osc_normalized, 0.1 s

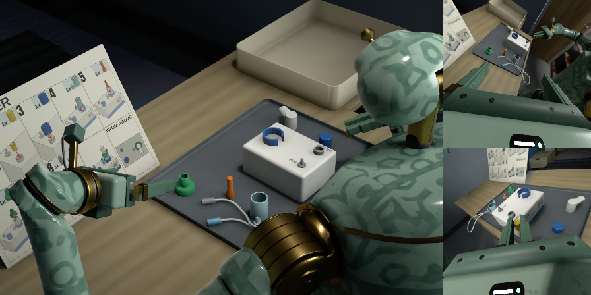R 492 -177 130, 42 84 -35, 88 -46 -5, 14. L 390 348 283, 35 -82 -46, -85 -48 21, 110. Base. Camera -493 667 1053, 70 -38 -61, -49 -87 -2

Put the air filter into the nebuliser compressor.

[-0.019, 0.012, 0.017, 0.046, -0.046, 0.069, 1.00, 0.000, 0.000, 0.000, 0.000, 0.000, 0.000, -1.00, 0.000, 0.000, 0.000]
